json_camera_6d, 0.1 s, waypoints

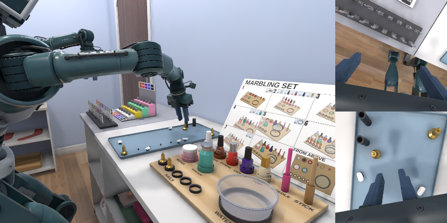R 73 32 946, 20 88 43, 73 15 -66, 28. L -409 -180 1081, 2 97 24, 67 16 -72, 110. Base. Camera 335, -1 -97 -23
{"right": {"position": [0.073, 0.032, 0.946], "rotation": [0.648, -0.452, 0.613, 0.734, 0.155, -0.662], "gripper": 0.028}, "left": {"position": [-0.409, -0.180, 1.081], "rotation": [0.741, -0.169, 0.650, 0.672, 0.165, -0.722], "gripper": 0.110}, "base": [0.000, 0.000, 0.000]}

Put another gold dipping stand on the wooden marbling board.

{"right": {"position": [0.078, 0.031, 0.980], "rotation": [0.674, -0.453, 0.583, 0.702, 0.149, -0.696], "gripper": 0.028}, "left": {"position": [-0.409, -0.180, 1.081], "rotation": [0.741, -0.168, 0.651, 0.672, 0.164, -0.722], "gripper": 0.110}, "base": [0.000, 0.000, 0.000]}
